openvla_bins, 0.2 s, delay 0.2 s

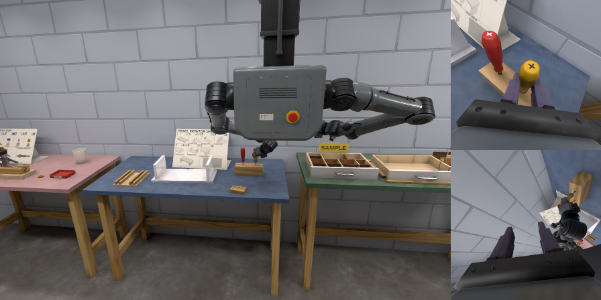R 470 -126 1522, -46 -9 88, -40 91 -12, 50. L 207 32 1761, -31 29 91, 92 -16 36, 26. Base. Camera 748, -4 -95 -32

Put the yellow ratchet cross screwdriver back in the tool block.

128 128 128 128 128 128 136 128 128 128 128 128 128 136 128 128 128
